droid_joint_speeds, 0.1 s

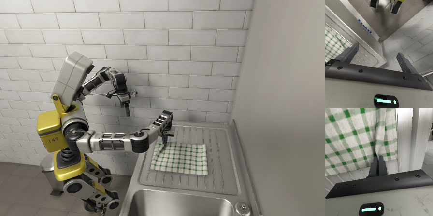R joints 91 34 -99 74 -82 83 -15, 526 -193 31, -7 5 -100, -81 58 8, 3. L joints 111 12 -79 99 -67 101 -90, 342 -14 237, 0 0 -100, 0 100 0, 110. Torso joints 417. Camera 126 -1003 881, 36 76 -54, 89 -45 -3

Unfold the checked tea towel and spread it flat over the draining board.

[0.25, 0.06, 0.02, 0.24, -0.10, 0.15, 0.20, 1.00, 0.00, 0.00, 0.00, -0.01, 0.00, 0.00, -0.01, 0.00, 0.000]
